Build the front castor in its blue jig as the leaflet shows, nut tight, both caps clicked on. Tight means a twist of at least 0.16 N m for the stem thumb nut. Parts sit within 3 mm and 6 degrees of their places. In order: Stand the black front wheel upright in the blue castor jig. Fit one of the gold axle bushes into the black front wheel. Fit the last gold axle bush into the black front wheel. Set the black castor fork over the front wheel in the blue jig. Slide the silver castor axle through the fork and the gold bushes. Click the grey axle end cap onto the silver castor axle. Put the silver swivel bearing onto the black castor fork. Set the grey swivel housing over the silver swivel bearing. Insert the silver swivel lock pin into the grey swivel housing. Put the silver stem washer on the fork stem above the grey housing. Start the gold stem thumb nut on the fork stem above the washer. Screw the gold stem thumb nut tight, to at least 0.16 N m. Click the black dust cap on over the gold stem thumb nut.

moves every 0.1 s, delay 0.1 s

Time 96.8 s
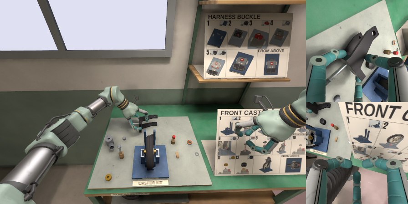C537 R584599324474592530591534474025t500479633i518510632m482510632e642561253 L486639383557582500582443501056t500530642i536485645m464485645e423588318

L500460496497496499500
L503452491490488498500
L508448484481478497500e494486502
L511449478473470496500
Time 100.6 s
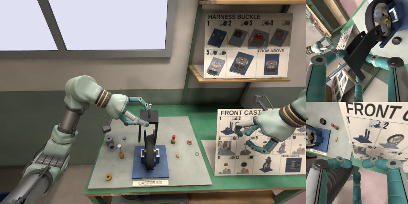C537 R584599324474592530591534474025t500479633i518510632m482510632e642561254 L492591341582557502443582500055t500529642i537487645m464486645e415610304

hold
hold
hold
L499501496504500496500
L499503494508501493500
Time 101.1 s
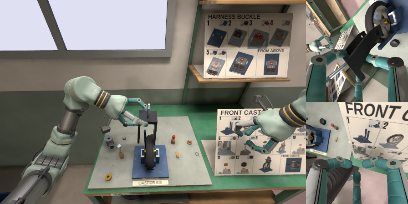C537 R584599324474592530590534474025t500479633i518510632m482510632e642561254 L491592341582558502442582498055t500529642i537487645m464486645e415611303

L499508492511501490500
L498512491512501489500
L498521493510500491500
L498528495507500494500
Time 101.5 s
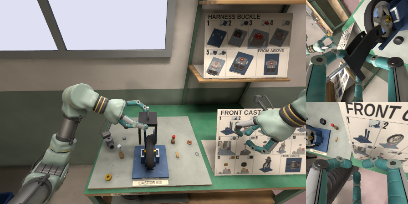C537 R584599324474592530591534474025t500479633i518510632m482510632e642561254 L492594339587549507451587508055t500529642i537487645m464486645e415620296

L499532497
L499531498
L499525498
L499517498
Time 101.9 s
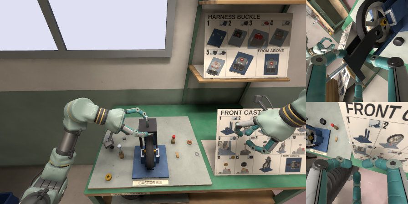C537 R584599324474592530591534474025t500479633i518510632m482510632e642561254 L492604339589545509454588512055t500529642i537487645m464486645e415626289

hold
hold
hold
hold
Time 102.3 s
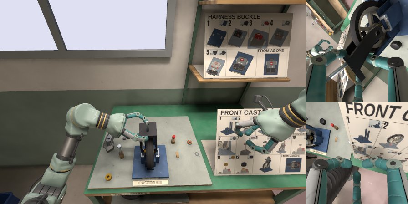C537 R584599324474592530591534474025t500479633i518510632m482510632e642561254 L492607339589545509454588512055t500529642i537487645m464486645e414627287

L499500499
L500500500
L502500500
L504500500
L503501499
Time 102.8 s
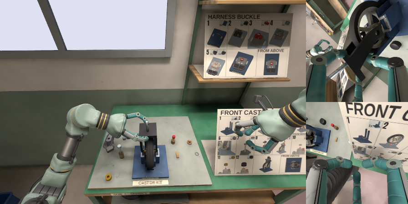C537 R584599324474592530591534474025t500479633i518510632m482510632e642561254 L492608339589545509454588512055t500529642i537487645m464486645e415627287

L502503499
L500506499
L499509499
L499509499
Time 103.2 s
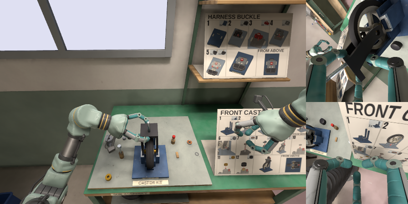C537 R584599324474592530591534474025t500479633i518510632m482510632e642561254 L493609339589545509454588512055t500529642i537487645m464486645e415628286

hold
hold
hold
hold
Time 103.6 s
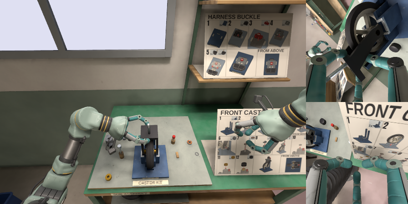C537 R584599324474592530591534474025t500479633i518510632m482510632e642561254 L493611339589545509454588512055t500529642i537487645m464486645e415629285

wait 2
L499500499
L498502498
L497503498
L495501498500499501500
L494500498500498501500
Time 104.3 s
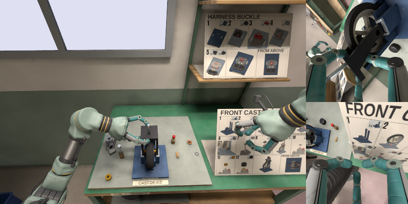C537 R584599324474592530591534474025t500479633i518510632m482510632e642561254 L493612339589545509454588512055t500529642i537487645m464486645e415629285

L494499498500497502500
L495499497499497502500
L497500497500497502500
L501500498499498504500
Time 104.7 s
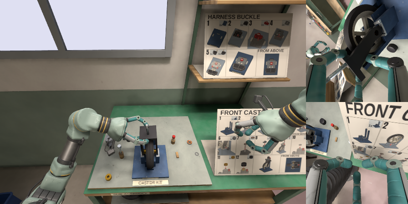C537 R584599324474592530590534474025t500479633i518510632m482510632e642561254 L491612339587547511452587510055t500529642i536486645m464485645e414629284

L504500498500500505500
L505500497500502504500
L504500495499503502500
L501501497496501500500
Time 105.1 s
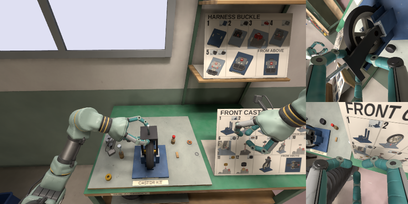C537 R584599324474592530590534474025t500479633i518510632m482510632e642561254 L493613338585551512448585510056t500529642i536486645m464485645e414628286

L499502500494498499500
L500501503494502499500
L502501504495508499500
L502501503496507499500
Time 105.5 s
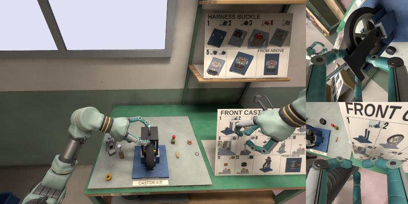C537 R584599324474592530591534474025t500479633i518510632m482510632e642561254 L493613338586551508449586506056t500529642i536487645m464484645e414627287

L500502503495502499500
L499504505492498500500
L499504507490498500500
L500504506491499500500
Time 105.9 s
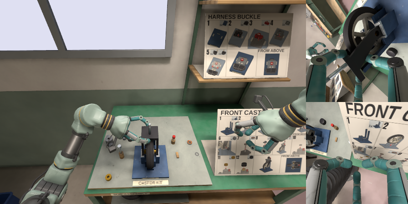C537 R584599324474592530591534474025t500479633i518510632m482510632e642561254 L493614340586551503449586503056t500529642i536486645m463485645e415626289

L500502504
hold
hold
hold
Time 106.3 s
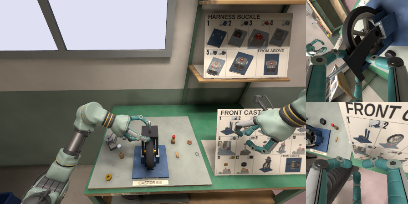C537 R584599324474592530591534474025t500479633i518510632m482510632e642561254 L493615342586551500449586497056t500529642i536486645m464485645e416625290

hold
Lt500501500i487504497m514504497
Lt500508503i494500500m506500500
Lt500515504i501492501m498495501
Lt500515504i504491502m495493502
Lt500510502i505493502m495493502
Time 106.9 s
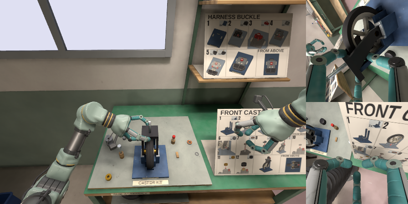C537 R584599324474592530591534474025t500479633i518510632m482510632e642561254 L493615342586551500449586497066t500540646i538482646m462482646e416625290

Li504493501m497495501
Li501497500m499498500
Li499499500
hold
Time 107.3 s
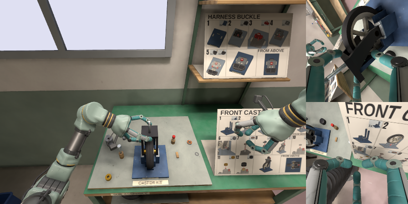C537 R584599324474592530591534474025t500479633i518510632m482510632e642561254 L493615342586551500449586497079t500547647i541475647m459476647e416625290

Li499501500
L496497499
L490493499
L480487498
L470481498
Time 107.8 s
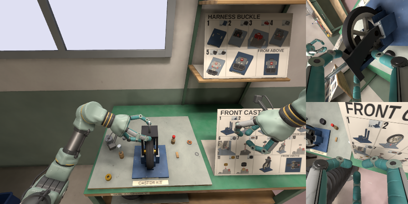C537 R584599324474592530590534474025t500479633i518510632m482510632e642561254 L491614342586551500449586497078t500547647i541476647m459476647e414624290

L464479498503504503500
L464480499509511508500
L468484499514519515500
L474490498518527520500
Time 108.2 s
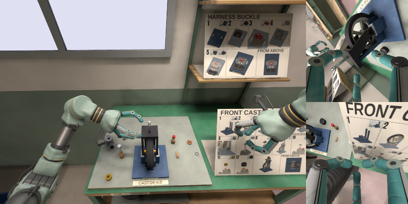C537 R584599324474592530591534474025t500479633i518510632m482510632e642561254 L481608342583556497444583507078t500547647i541476647m459476647e405616293

L479494498520532524500
L481497497521535525500
L482498497521536526500
L482498496521536526500
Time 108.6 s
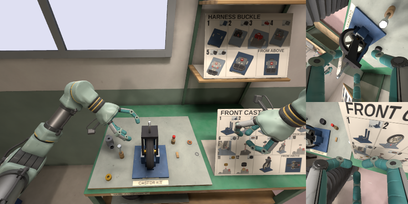C537 R584599324474592530591534474025t500479633i518510632m482510632e642561254 L475608341562577486435561545078t500547647i541476647m459476647e399598302

L482499496520536526500
L482501496520536526500e501449520
L483504496520536526500e503454517
L483508495521537526500e505460514
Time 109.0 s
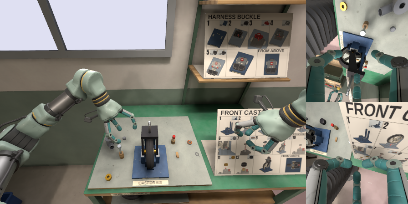C537 R584599324474592530591534474025t500479633i518510632m482510632e642561254 L469609340533593486446531578078t500547647i541476647m459476647e398582309

L485517495519535525500
L487529495516531522500
L490539496512524517500
L494542497507517512500
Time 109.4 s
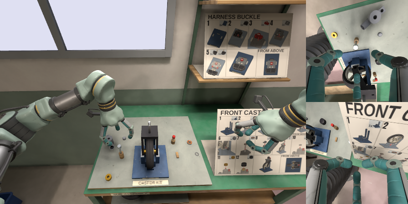C537 R584599324474592530591534474025t500479633i518510632m482510632e642561254 L464617339506600497472504596078t500547647i541476647m459476647e398575311

L497535498
hold
L499510499
hold
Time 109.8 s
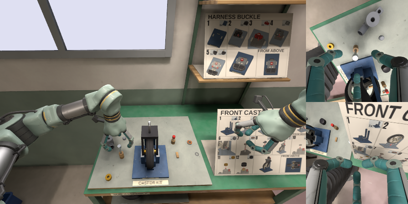C537 R584599324474592530591534474025t500479633i518510632m482510632e642561254 L463626339500600500480500598078t500547647i541476647m459476647e400577311

hold
hold
hold
Lt500492494i493505493m507504494
Lt500488490i490506489m510506490
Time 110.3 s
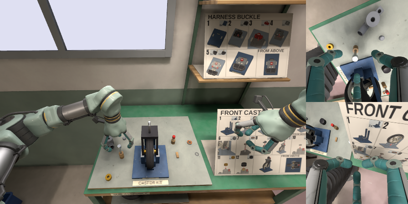C537 R584599324474592530591534474025t500479633i518510632m482510632e642561254 L463626339500600500480500598074t500545646i539477646m461477646e399578311

Lt500488489i489506488m511506488
Lt500488491i490506492m510506491
Li490506496m510506495
Li497502498m505503498
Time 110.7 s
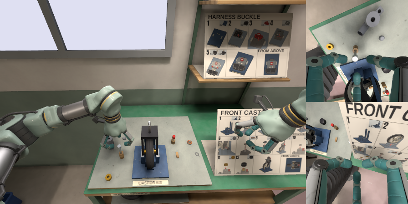C537 R584599324474592530591534474025t500479633i518510632m482510632e642561254 L463626339500600500480500598042t500529633i525486634m475485633e399578311

Li496502499m504502499
Lt500498500m503501500
Lt500506503i497502499m503502499
Lt500497498i491505496m509505496
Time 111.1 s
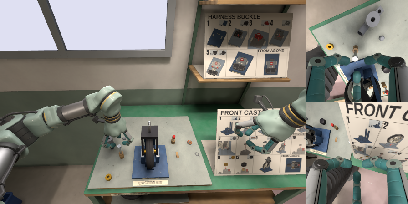C537 R584599324474592530591534474025t500479633i518510632m482510632e642561254 L463626339500600500480500598035t500528634i521488633m479487633e399578311

L498502498t500497498i498501499m502502499
L497509495t500491496i495503497m505503497
L497515494t500498500i504498502m496498502
L497517495t500500501
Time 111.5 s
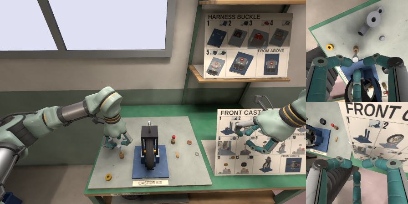C537 R584599324474592530591534474025t500479633i518510632m482510632e642561254 L463628338500600500480500598024t500522631i517490630m483491630e399579310

L498514497
L499509498
hold
hold
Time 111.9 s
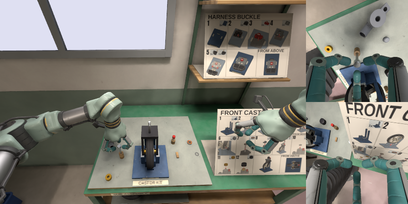C537 R584599324474592530591534474025t500479633i518510632m482510632e642561254 L463632338500600500480500598031t500524632i521488632m480488632e399582309

hold
hold
R499489499t500499500i501501500m499501500 Lt500491500i493504500m507504500
R499479499 Lt500487500i490506500m510506500
R499468499 Lt500489500i490506500m510506500
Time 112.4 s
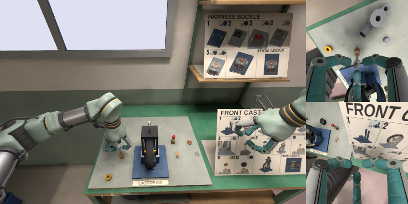C537 R584597324474592530590534474027t500479633i519511632m481511633e642561254 L463632338500600500480500598019t500517633i516491633m484491633e399582309

R499463499 Lt500498498i496502497m504502497
R499464499 Lt500499497i495503495m505503495
R499470499 Lt500499498i497502496m503502496
R499479499 Lt500497499i497502498m503502498
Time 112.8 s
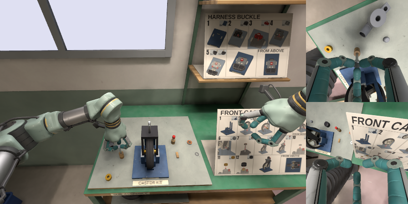C537 R584587324474592530591534474027t500478633i519511632m481511633e641557256 L463632338500600500480500598013t500514631i513493631m487493631e399582309

L499498499i496502498m504502498
L499493499t500496499i495502498m505502498
L499485499t500496498i494503497m506503497
L498473499501500500500i494504496m506504496
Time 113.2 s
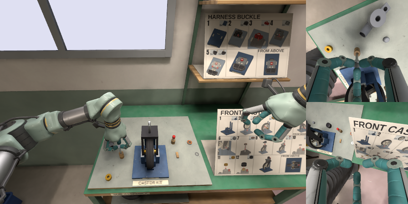C537 R584584324474592530590534474027t500478633i519511632m481511633e641556257 L463631338500600500480500598012t500514632i513493632m488493632e399581309

L494462498502500499500t500495497i493505495m507505495
L479457496505501495500i492505495m508505495
L462455494508500490500t500494496i492505494m508505494
R498499498 L447456492511500486500t500493495i491505493m509505493
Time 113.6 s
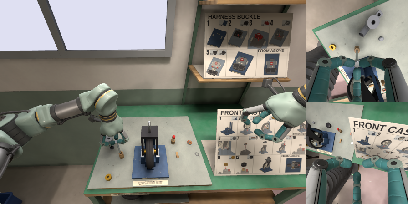C537 R584584324474592530590534474027t500478633i519511632m481511633e641556257 L458619337504600504480497598012t500514632i513493632m488493632e392575307

L439456491513500485500i490506493m510506493
L437457491514500485500
L439459491514500485500t500492494i489506492m511506492
L448464492512500487500t500491493i488507491m512507491
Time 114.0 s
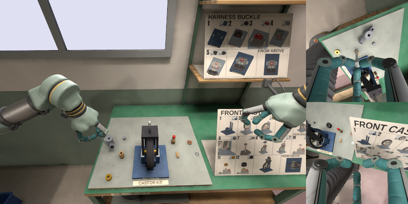C537 R584584324474592530591534474027t500478633i519511632m481511633e642556257 L441607336520596518479487597012t500514632i513493632m488493632e374571288

L458470494510500489500
L473479496t500490493i487508490m513508490
hold
Lt500489492i486508489m514509489
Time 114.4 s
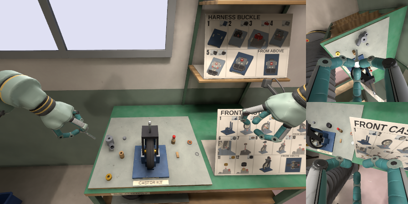C537 R584584325474592530591534474027t500478633i519511632m481511633e642556258 L430599335529592526477481595012t500514632i513493632m488493632e365569275

Li485509488m515509488
Lt500488491m515509487
L499499498
R500498498
